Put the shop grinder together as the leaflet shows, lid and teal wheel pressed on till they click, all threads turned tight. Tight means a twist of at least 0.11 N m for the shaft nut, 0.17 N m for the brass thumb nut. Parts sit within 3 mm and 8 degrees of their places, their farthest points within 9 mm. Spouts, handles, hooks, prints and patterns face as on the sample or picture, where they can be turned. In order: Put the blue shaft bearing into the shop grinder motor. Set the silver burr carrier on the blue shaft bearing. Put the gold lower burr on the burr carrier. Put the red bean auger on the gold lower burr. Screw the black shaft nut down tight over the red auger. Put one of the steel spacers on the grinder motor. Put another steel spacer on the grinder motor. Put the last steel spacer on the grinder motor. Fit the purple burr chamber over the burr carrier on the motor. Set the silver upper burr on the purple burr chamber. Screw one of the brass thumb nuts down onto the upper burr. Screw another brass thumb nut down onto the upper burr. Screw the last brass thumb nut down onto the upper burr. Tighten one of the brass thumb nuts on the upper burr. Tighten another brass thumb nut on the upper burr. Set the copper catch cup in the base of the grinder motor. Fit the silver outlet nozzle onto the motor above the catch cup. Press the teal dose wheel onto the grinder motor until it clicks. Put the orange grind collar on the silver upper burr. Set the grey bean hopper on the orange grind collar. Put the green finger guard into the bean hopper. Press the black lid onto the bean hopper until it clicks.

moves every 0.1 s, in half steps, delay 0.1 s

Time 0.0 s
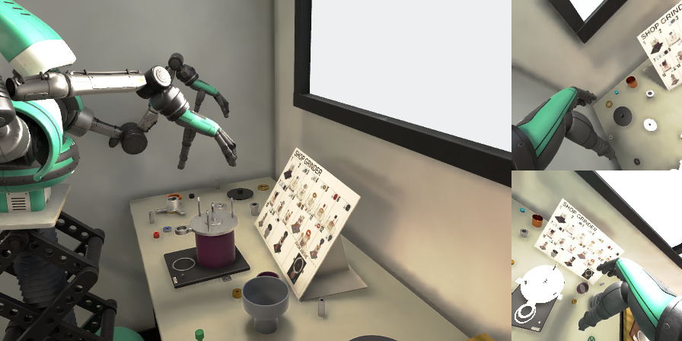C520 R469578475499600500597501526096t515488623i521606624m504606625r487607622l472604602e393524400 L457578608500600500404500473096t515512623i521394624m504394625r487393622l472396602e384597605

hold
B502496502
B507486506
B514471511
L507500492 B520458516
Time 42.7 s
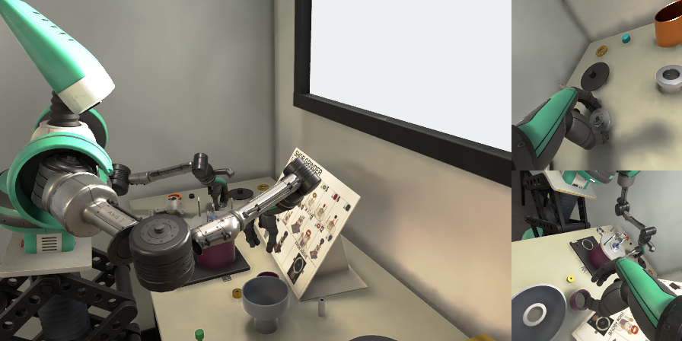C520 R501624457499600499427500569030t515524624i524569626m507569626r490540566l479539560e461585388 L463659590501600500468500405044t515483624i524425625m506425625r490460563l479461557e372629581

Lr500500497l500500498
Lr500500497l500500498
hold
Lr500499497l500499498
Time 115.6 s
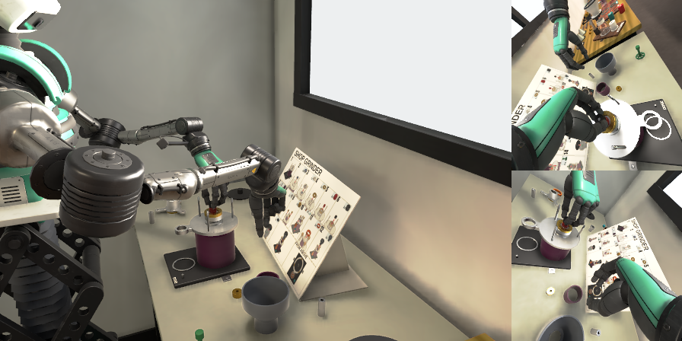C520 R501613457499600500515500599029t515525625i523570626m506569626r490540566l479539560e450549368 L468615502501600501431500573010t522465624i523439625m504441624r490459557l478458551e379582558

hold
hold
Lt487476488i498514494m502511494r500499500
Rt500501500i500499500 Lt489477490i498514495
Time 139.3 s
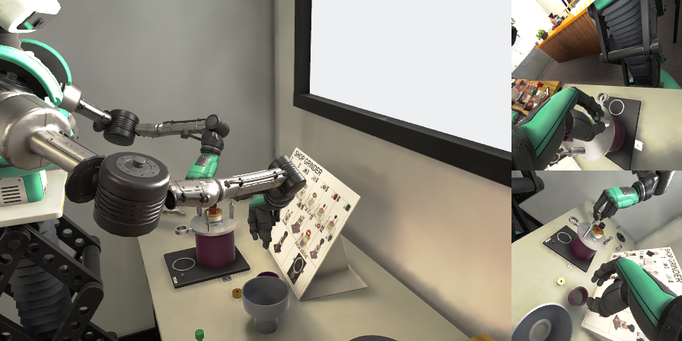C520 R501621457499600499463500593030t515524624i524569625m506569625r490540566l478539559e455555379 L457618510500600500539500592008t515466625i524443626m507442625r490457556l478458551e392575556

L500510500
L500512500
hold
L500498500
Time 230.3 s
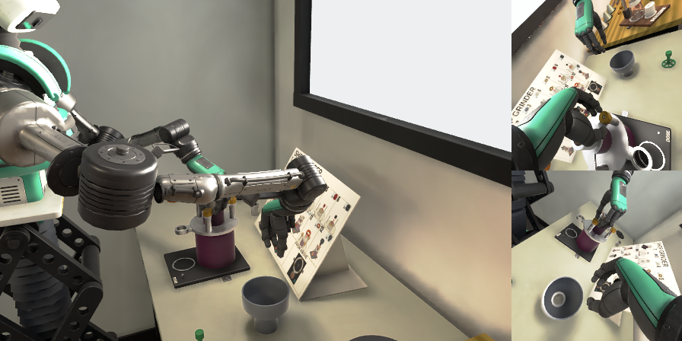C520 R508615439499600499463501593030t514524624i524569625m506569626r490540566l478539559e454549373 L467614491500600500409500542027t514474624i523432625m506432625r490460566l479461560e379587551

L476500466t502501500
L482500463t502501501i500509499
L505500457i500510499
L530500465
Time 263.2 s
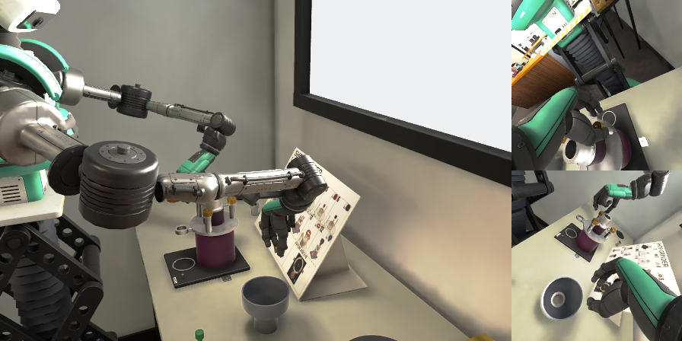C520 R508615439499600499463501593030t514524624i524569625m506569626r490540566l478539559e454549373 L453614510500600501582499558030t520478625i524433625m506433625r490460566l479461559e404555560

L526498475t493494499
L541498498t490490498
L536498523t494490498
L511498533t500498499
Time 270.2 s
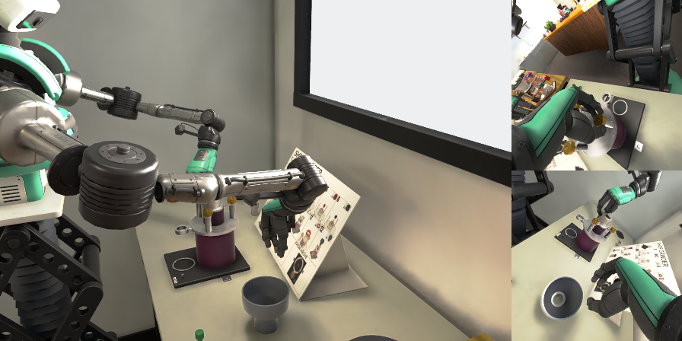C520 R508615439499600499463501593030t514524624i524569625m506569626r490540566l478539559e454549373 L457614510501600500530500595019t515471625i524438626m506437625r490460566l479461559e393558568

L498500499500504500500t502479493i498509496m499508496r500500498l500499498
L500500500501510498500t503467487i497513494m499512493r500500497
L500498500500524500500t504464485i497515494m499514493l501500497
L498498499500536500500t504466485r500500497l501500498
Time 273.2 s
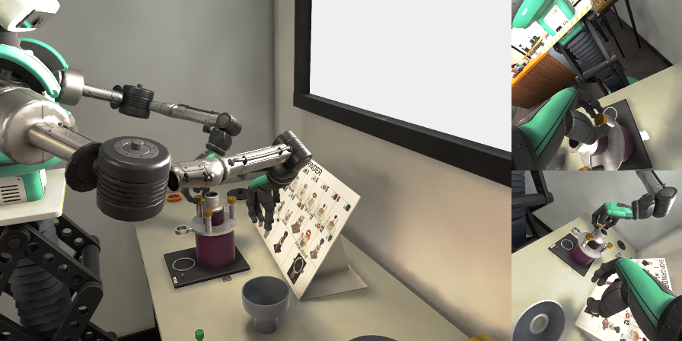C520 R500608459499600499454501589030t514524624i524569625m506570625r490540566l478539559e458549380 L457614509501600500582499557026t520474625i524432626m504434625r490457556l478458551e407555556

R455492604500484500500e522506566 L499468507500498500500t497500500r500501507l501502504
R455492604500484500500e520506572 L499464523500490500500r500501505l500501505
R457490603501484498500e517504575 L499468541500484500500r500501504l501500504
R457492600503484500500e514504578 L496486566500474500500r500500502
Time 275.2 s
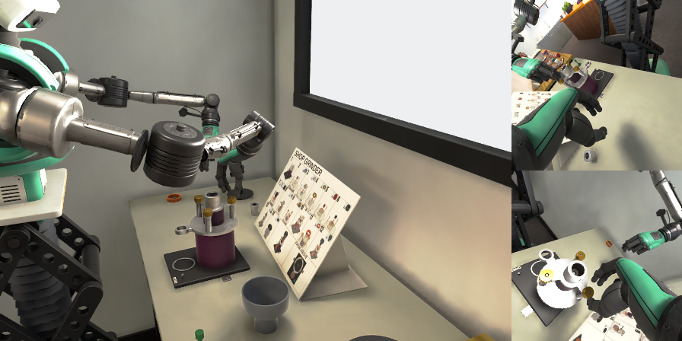C520 R480610506500600499432501574030t514524624i524569625m506570625r490540566l478539559e463553417 L454614574500600499507501600030t515476624i523431625m506431625r490460566l479461559e382551578

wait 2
Rt501501500m500498500
R500502500t501503500
R500510500t501511498i499495499m500494498r500500498l501500499
R498520499t500502500i500499500m500499500r499500500l501500500
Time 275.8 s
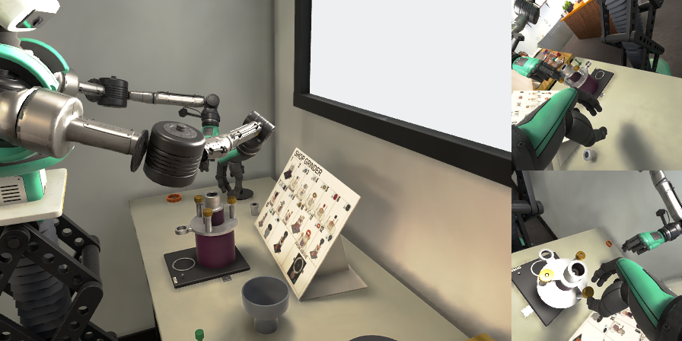C520 R480610506500600499432501574028t515526624i524569625m506568625r490540566l478539559e463553417 L454614574500600500506500600030t515476624i523431625m506431625r490460566l479461559e382551578

R498528499t501509498i500495499m500495498r500500499l500500499
R500526500t500495501i501501501m500502501r500500501l500500501
R500516500
Rt499494501
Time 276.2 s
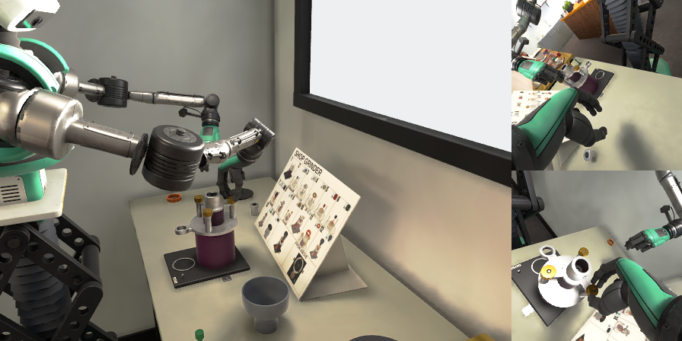C520 R480615506500600499432501574022t516529624i524566625m506566624r490540565l479539559e463555417 L454614574500600500506500600030t515476624i523431625m506431625r490460566l479461559e382551578

Ri500501500
Rt500499500
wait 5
Rt500504500i500496500m500495500
R500498500502502501500
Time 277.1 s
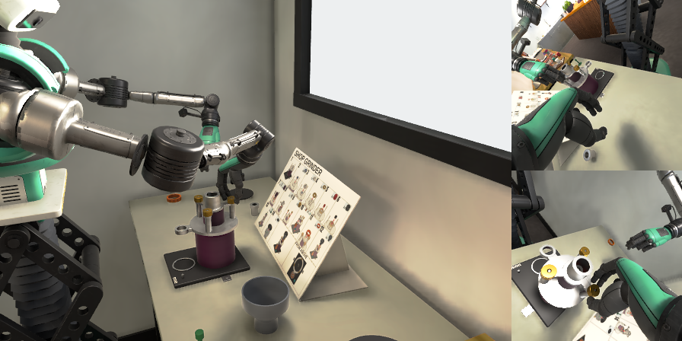C520 R480615506500600499432501574027t515526624i524568625m506567625r490540566l479539560e462555417 L454614574500600500506500600030t515476624i523431625m506431625r490460566l479461559e382551578

Rt500504500i500495500m500495500
R500500500500502500500t500501500i500495500m500495500
R498500499500504500500t500499500i500495500m501500500
R498500499500506500500t500505499i499498499m500497499
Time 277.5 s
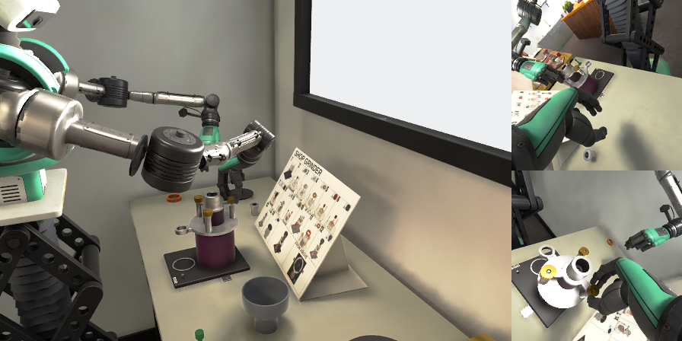C520 R480615506499600499433500574020t515528624i524563625m506563626r490540566l479539560e462556417 L454614574500600500506500600030t515476624i523431625m506431625r490460566l479461559e382551578

R501500498500518500500t502519494i498493497m500492496r500501498l500500498
R501500498500530500500t503531488i498488495m499486493r500500497e503496471
R500498500500538500500t504533486i498485494m499485492l501500497
R500498500500540500500m499484492r500500497l501501497
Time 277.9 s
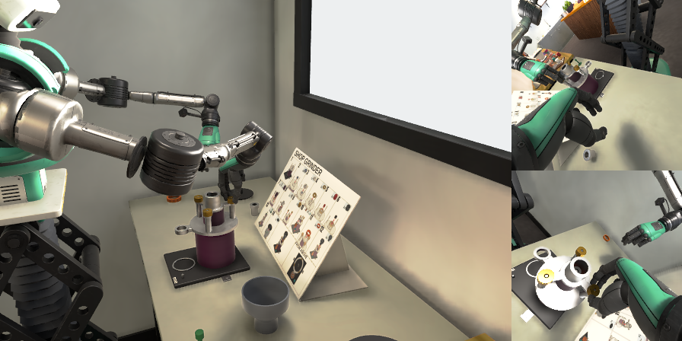C520 R480615506499600499442500582016t514530624i524561625m506562625r490541564l479539558e463556413 L454614574500600500506500600030t515476624i523431625m506431625r490460566l479461559e382551578

R500498500500540500500t506531487m499483492r500500497
R500498500500540500500t508531487r500500497l501500498
R500498500501540498500r500500497l500500498
R502498501501538498500
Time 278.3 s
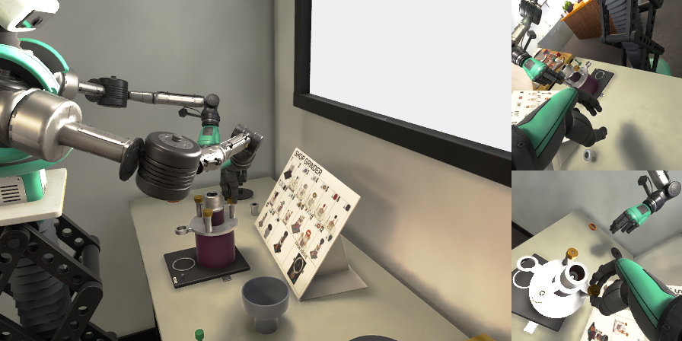C520 R480615506499600499467501594015t511531623i525560624m506563625r490540561l479540555e463555407 L454614574500600500506500600030t515476624i523431625m506431625r490460566l479461559e382551578

R502498501500530500500t511531487r500501497l500500498
R502498501500522500500
R500498500500516500500t512531487l500501498
R500498500500514500500e502490494
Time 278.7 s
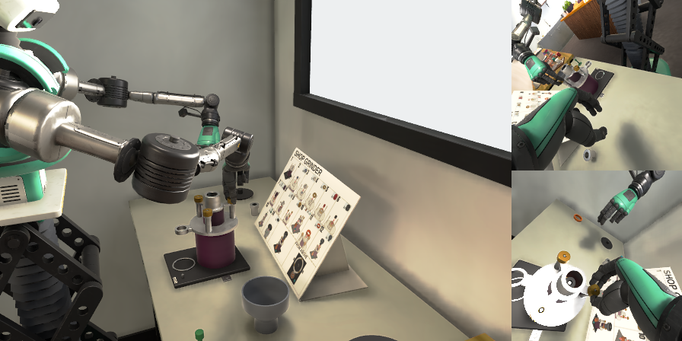C520 R480615506499600499488501599014t510531623i525559624m506562625r490541558l479540553e463554403 L454614574500600500506500600030t515476624i523431625m506431625r490460566l479461559e382551578

R500498500500514500500t513531486i496487495r499501499
R500498500500514500500
R500498500500514500500t514531486l500501499
R500498500500514500500i496486495r500501499
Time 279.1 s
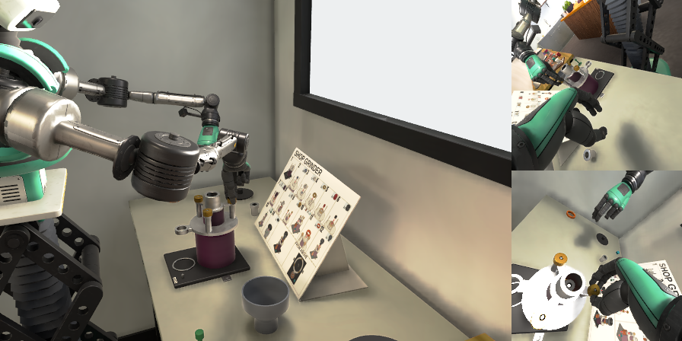C520 R480615506499600499497501600014t510532623i525560624m506562625r490542557l478541552e463553402 L454614574500600500506500600030t515476624i523431625m506431625r490460566l479461559e382551578

R500498500500514500500
R499498502500514500500t515531486r500501499
R499498502500514500500
R500498500500514500500t516531486i495485494
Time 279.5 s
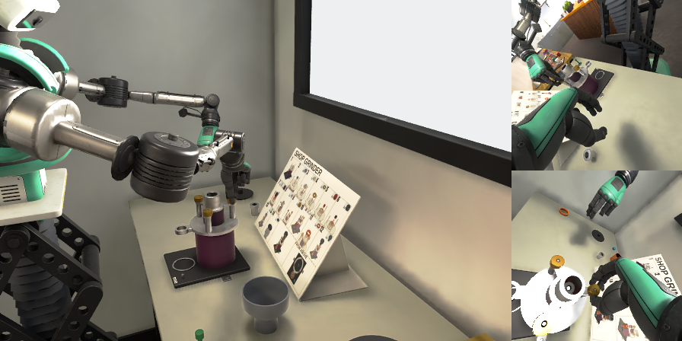C520 R480615506499600500506501600014t511532623i525560625m506562625r490542556l478542551e463553401 L454614574500600500506500600030t515476624i523431625m506431625r490460566l479461559e382551578

R500498500500510500500
hold
R500500500500500500500
hold
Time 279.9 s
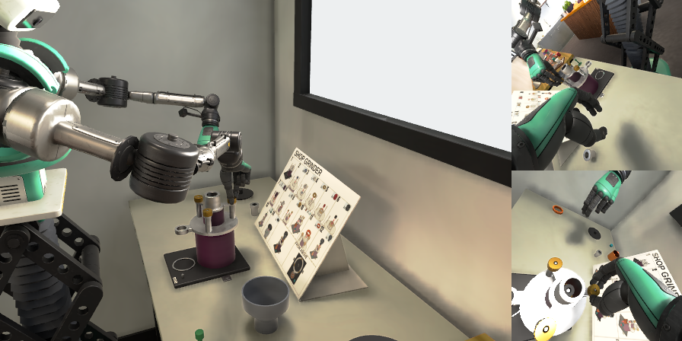C520 R480615506499600500512500599015t511531623i524561625m506562625r490543556l478542551e463553400 L454614574500600500506500600030t515476624i523431625m506431625r490460566l479461559e382551578

Rt516532485
hold
hold
R497498500500500500500i498481493m500486493
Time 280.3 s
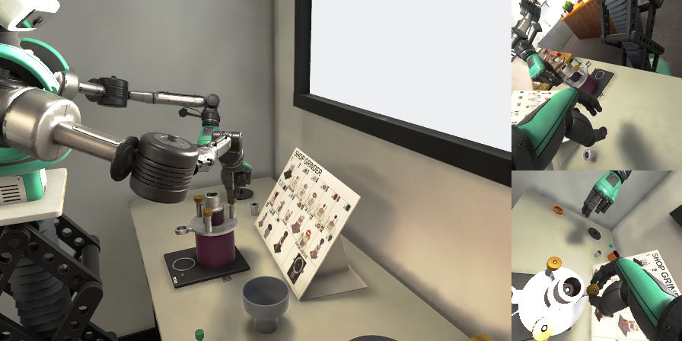C520 R481615506499600500511500599015t514531624i523563625m506560625r490543556l478542551e463553400 L454614574500600500506500600030t515476624i523431625m506431625r490460566l479461559e382551578

hold
hold
R494500500
Rt512532486i495480492
Rt508520493i497488496m499492496
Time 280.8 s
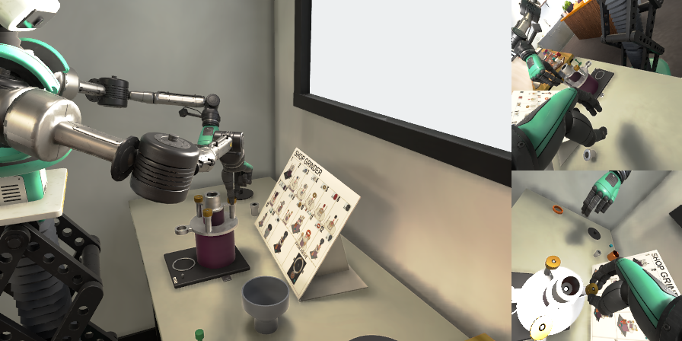C520 R481615506500600500511500599015t516531624i525563626m507560624r490543556l478542551e463553400 L454614574500600500506500600030t515476624i523431625m506431625r490460566l479461559e382551578

R492498501499500502500t501503499i500498499m500499499
Rt500499500i501500500m500501500
R492498501t501499500i501501500m500502500
Rt501499500i500502500m500502500
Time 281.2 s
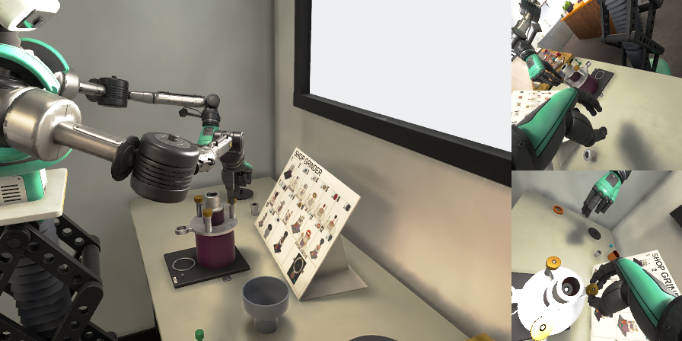C520 R481615506499600500511500599019t514529624i525564626m507561625r490543556l478542551e463553400 L454614574500600500506500600030t515476624i523431625m506431625r490460566l479461559e382551578

Rt501498500i500503500m500502500
Rt501495500i500505500m500506500r500499502l500499502
Ri499504500m500506500r500499503l500499503
R498494499t500498500i499502500m500506500r500498507l501497504
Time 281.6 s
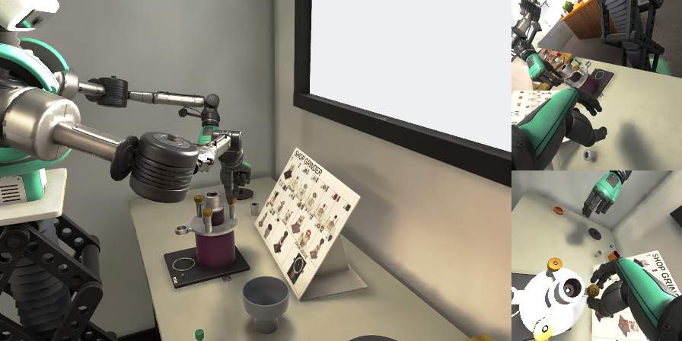C520 R480615506499600500511500599027t516525624i525568626m507566625r490542557l478541552e463553400 L454614574500600500506500600030t515476624i523431625m506431625r490460566l479461559e382551578

R497478497498496499500m500502500r500500505l501499505
R497464495498490499500t499500500i500501499m500501500r500499503
R494460492500480500500r500500502l500500503
R492464488500470500500i500501500r500500502l500499502
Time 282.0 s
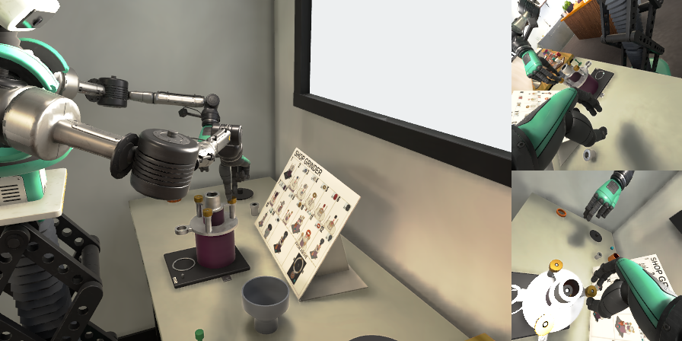C520 R480610505500600499506501600031t515524624i524569625m507570625r490541562l479540557e463552400 L454614574500600500506500600030t515476624i523431625m506431625r490460566l479461559e382551578

R489472488500464500500r500500502l500500502
R490480487500462500500r500500502
R489484485499462502500l501500501
R489486485499462502500r500500502
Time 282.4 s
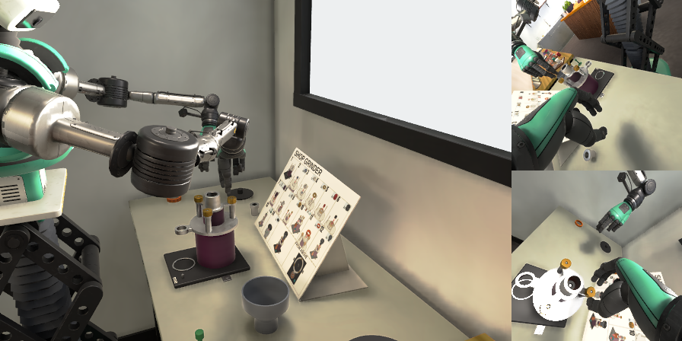C520 R478605502500600499481501598031t515524624i524570626m507570625r490541565l478539559e463550399 L454614574500600500506500600030t515476624i523431625m506431625r490460566l479461559e382551578

R488490487500460500500
R488492487500460500500
R486496485499460502500
R489496485499462502500e504496514
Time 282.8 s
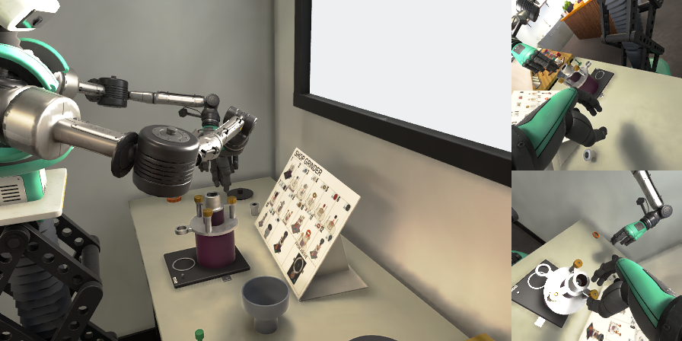C520 R475603500500600499455501589031t515524624i524570626m507570625r490541566l479539560e463550400 L454614574500600500506500600030t515476624i523431625m506431625r490460566l479461559e382551578

R489498485500462500500e504494514
R489498485500462500500
R489498485500460500500
R489500485500460500500
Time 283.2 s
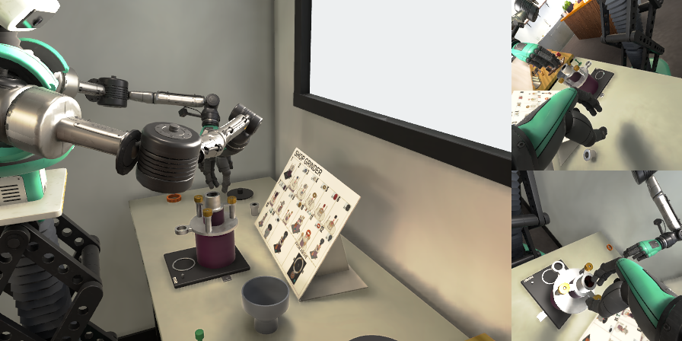C520 R473603497500600499432500574031t515524624i524570626m507570625r490541566l479539560e464550403 L454614574500600500506500600030t515476624i523431625m506431625r490460566l479461559e382551578

R488500487500462500500
R488500487499462502500
R489500485497462500500
R489502485498460499500
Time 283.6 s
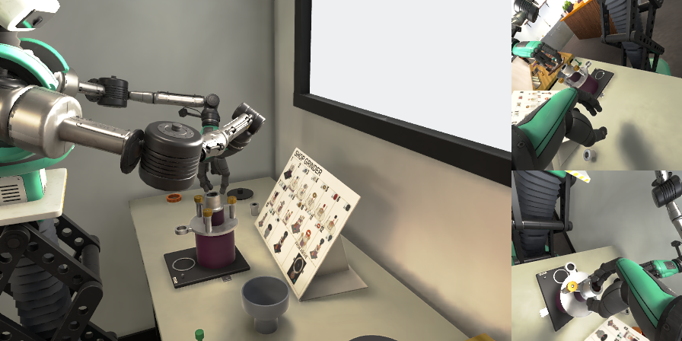C520 R470603494499600499415500552031t515524624i524570626m507570625r490541566l479539560e464550407 L454614574500600500506500600030t515476624i523431625m506431625r490460566l479461559e382551578

R489504485500460500500
R489506485500462500500
R489508485500462500500e503494518
R489510485500462500500
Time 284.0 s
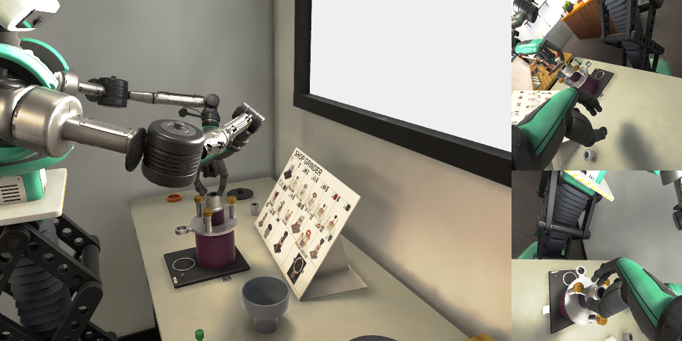C520 R468604491500600499404500527031t515524624i524570626m507570625r490541566l479539560e464551410 L454614574500600500506500600030t515476624i523431625m506431625r490460566l479461559e382551578

R488512487499462502500
R489516488497464500500
R491518489498470499500
R492518491500476500500
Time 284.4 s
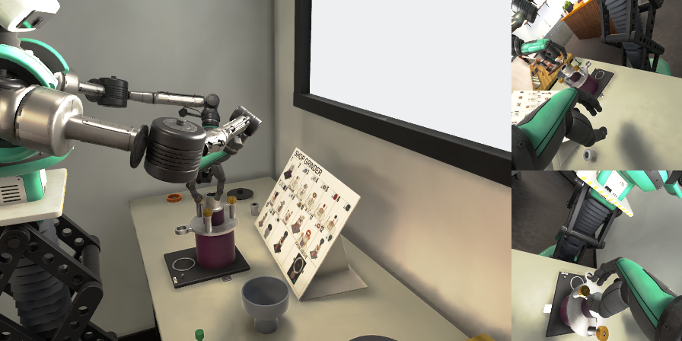C520 R466607488500600499400500500031t515524624i524570626m507570625r490541566l479539560e464550414 L454614574500600500506500600030t515476624i523431625m506431625r490460566l479461559e382551578

R494512492500482500500
R495508496500488500500
R497504497
R498502499500498500500
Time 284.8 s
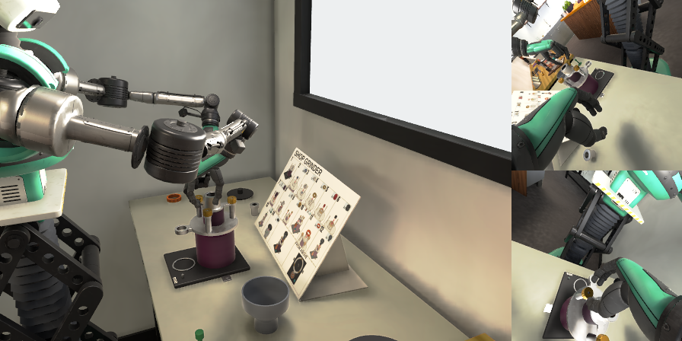C520 R465609487500600499401500489031t515524624i524570626m507570625r490541566l479539560e464551416 L454614574500600500506500600030t515476624i523431625m506431625r490460566l479461559e382551578

hold
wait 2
R503500500i500499500
Rt501508499i499495499m500496499r500500499l500500499
R503510500t500501500i500498500m500498500l500500501
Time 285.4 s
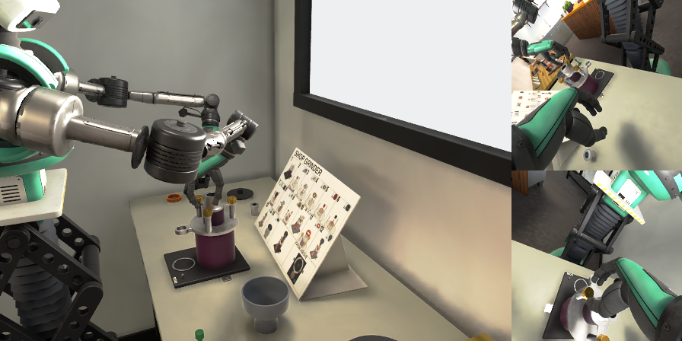C520 R465609487500600499401500489031t515524624i524570626m507570625r490541566l479539559e464551416 L454614574500600500506500600030t515476624i523431625m506431625r490460566l479461559e382551578

R500520500t501508498i499495499m500496499l500500499
R500528500t501517495i499491498m499492498r500500497l500500498
R500526500t500498501i500501500m500500501r500500501l501500500
R500518500l500500501
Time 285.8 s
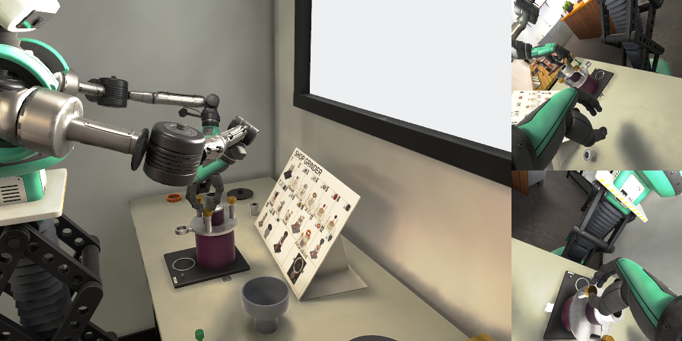C520 R466613487500600499401500489013t516535622i523562624m506563624r490541564l479539558e463553417 L454614574500600500506500600030t515476624i523431625m506431625r490460566l479461559e382551578

Rt499488503i501506501m500505501r500500502
Rt498487503m500502500
Rt498486503i500501500
Rt498492503i500498500m500498500
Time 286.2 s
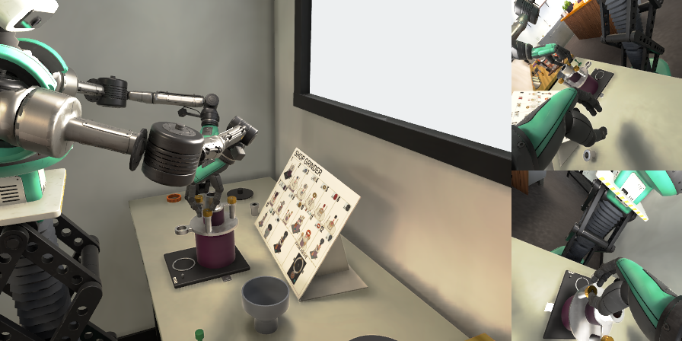C520 R465613487501600500401501489020t516533622i524568625m506568625r490541566l478539560e463553417 L454614574500600500506500600030t515476624i523431625m506431625r490460566l479461559e382551578

Rt498497502i500496500m500496500
R501514498499502502500t499498502i500496500m500496500
Rt499498502i500496500m500496500
R501514498499504502500t499498502i500496500m500496500
Ri500496500m500496500
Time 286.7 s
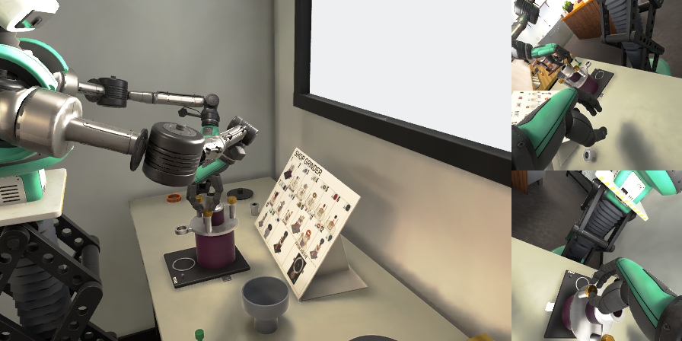C520 R465613487501600499401501489014t516534623i524564625m506564625r490541566l478539560e463553417 L454614574500600500506500600030t515476624i523431625m506431625r490460566l479461559e382551578

R498516499500506503500t499499501i499500500m500501500
R498516499500518503500t499500501i500501500m500501500e499502486
R498516499500530503500
R498516499499538502500
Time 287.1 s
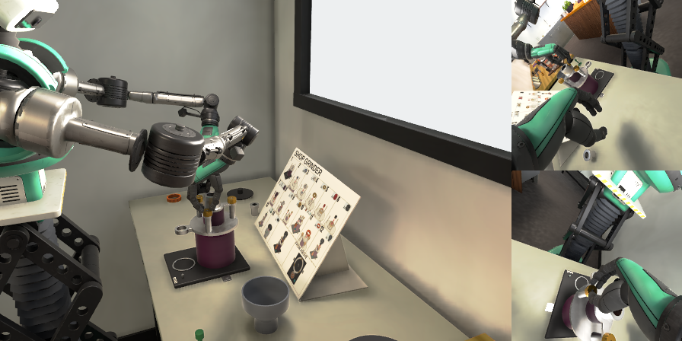C520 R465613487501600500400501496013t516535623i523563625m506563625r490541566l478539560e463553415 L454614574500600500506500600030t515476624i523431625m506431625r490460566l479461559e382551578

R497516497499540502500t500501501
R497516497500540503500
R497516497500540503500t501501501
R497518497500540503500t502502501
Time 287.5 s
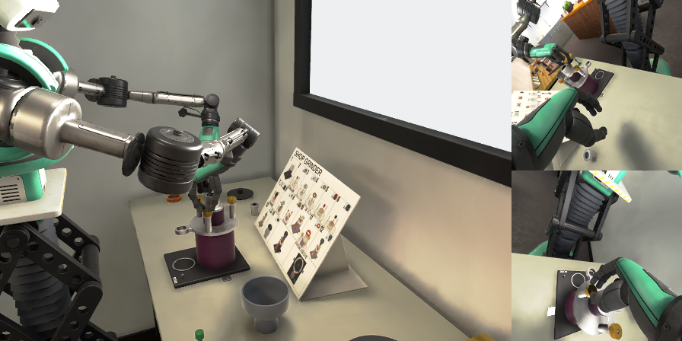C520 R466613487501600499402501522012t513536624i524564626m506564626r490541566l478539560e463554408 L454614574500600500506500600030t515476624i523431625m506431625r490460566l479461559e382551577

R497518497500540503500t502502501
R497518497499540504500t503503501
R497518497499542504500t503503501e494504464
R495518496499542502500t503504501
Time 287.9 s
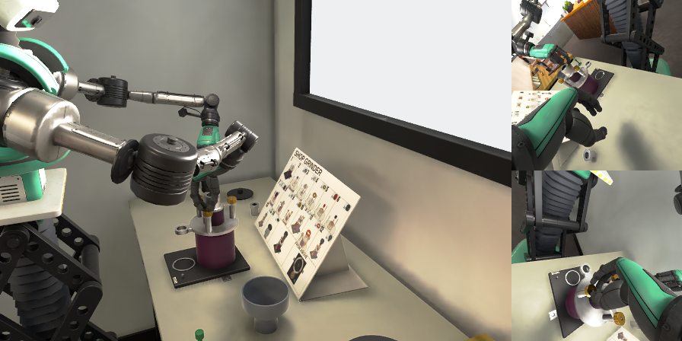C520 R466613487501600500412501548010t512538624i524564626m506564626r490541566l478539560e462555401 L454614574500600500506500600030t515476624i523431625m506431625r490460566l479461559e382551577

R495518496499538502500t504505499i499496499m500496499
R494518498499524504500t505508497i499494499m500494498r500500498l500500498
Rt506509496i499494498m500494498r500500497
Rt506510496i499494498l501500497
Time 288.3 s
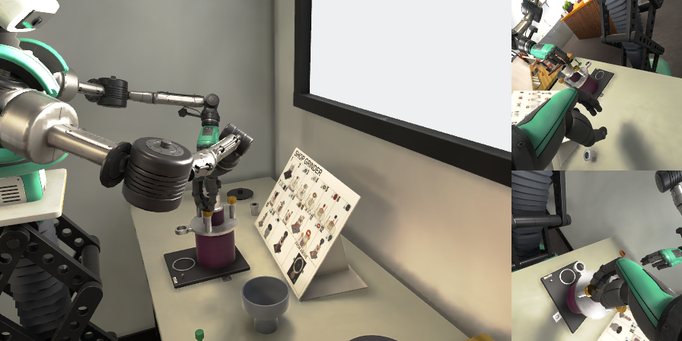C520 R466613487501600500427501568006t510541624i524562625m506562625r490540566l478539559e461554395 L454614574500600500506500600030t515476624i523431625m506431625r490460566l479461559e382551578

R494518498499500502500t506512496m500495498r500500497l501501498
Rt506513496i499495499
Rt506514496m499494498r500501498l500501498
R494514498
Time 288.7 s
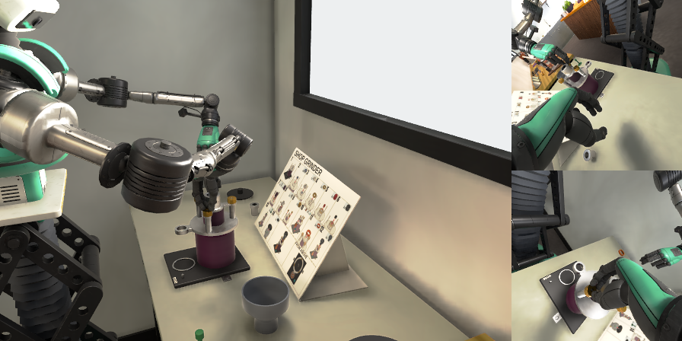C520 R466613487500600500427500569005t510540624i523560624m506561625r490541562l479540556e461554394 L454614574500600500506500600030t515476624i523431625m506431625r490460566l479461559e382551578

R495500496t506510497i500496499m500495498r499500500l500500501
R497486497t506501499i500499500m500498499r500500502
R496484499t506494501i501501501m501500500r500499505l500500503
R494486498t505493501r500499503l500500502
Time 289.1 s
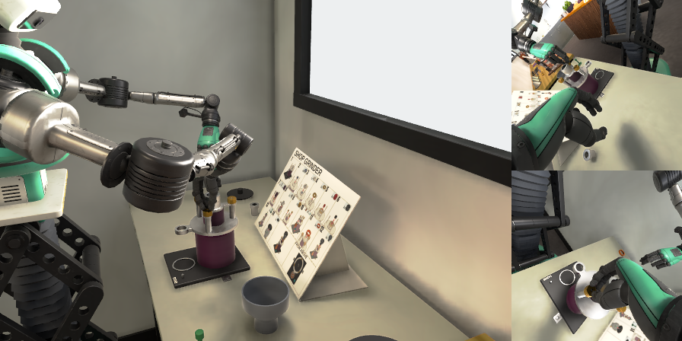C520 R466612487500600499427500569004t512540624i523559625m506560625r490541563l479540557e461554394 L455614574500600499506501600030t515476624i523431625m506431625r490460566l479461559e382551578

Rm500501501r500500502l500500502
R498498499t500497500r500500501
Rt500498500i500502500m500502500
Rt500493500i500507500m500507500l500499501
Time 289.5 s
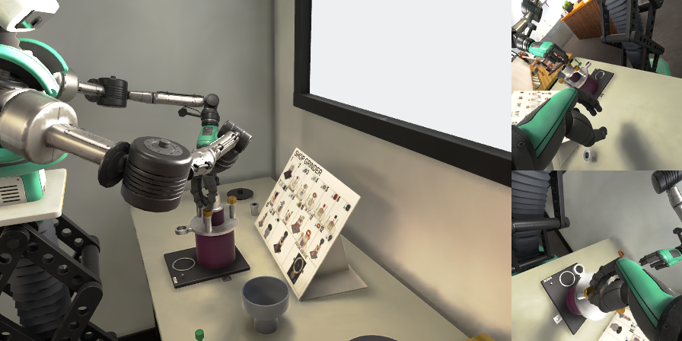C520 R465611486500600499427500569012t515533624i524560626m506560625r490540566l478540559e461553394 L454614574500600500506500600030t515476624i523431625m506431625r490460566l479461559e382551578

Rt500492500i500508500m500508500
hold
Rl501500500
hold
